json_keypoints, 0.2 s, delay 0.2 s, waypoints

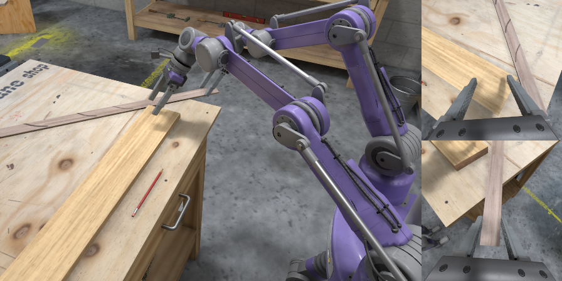R 586 -390 16, 40 38 -83, 69 -72 0, 42. L 677 -156 75, 44 30 -84, 57 -82 0, 70. Camera 249 623 708, 21 -72 -66, -94 -33 6
{"right": {"points": [538.0, -436.1, 115.7, 564.2, -367.6, 15.8, 607.4, -412.6, 15.7]}, "left": {"points": [624.1, -192.5, 176.3, 702.6, -192.8, 75.1, 651.1, -119.0, 74.8]}}

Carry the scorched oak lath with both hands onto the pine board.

{"right": {"points": [535.2, -432.5, 137.8, 565.6, -367.3, 38.3, 601.7, -405.3, 38.1]}, "left": {"points": [623.9, -193.0, 175.9, 702.8, -192.7, 75.0, 651.2, -119.0, 74.9]}}
